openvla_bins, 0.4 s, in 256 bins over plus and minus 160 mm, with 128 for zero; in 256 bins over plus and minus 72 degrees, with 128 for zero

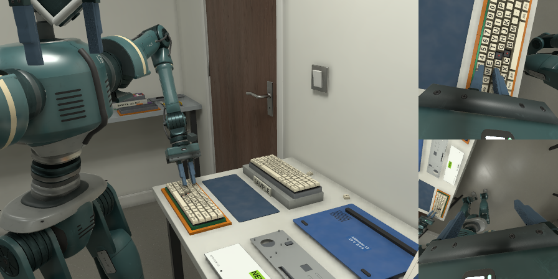R -201 -127 563, 6 95 32, -41 32 -86, 110. L -68 140 1329, 22 97 -14, -93 17 -33, 20. Base. Camera 599, -6 -95 -32

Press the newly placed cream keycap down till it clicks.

128 128 128 128 128 128 255 128 125 127 132 127 130 73 128 128 128
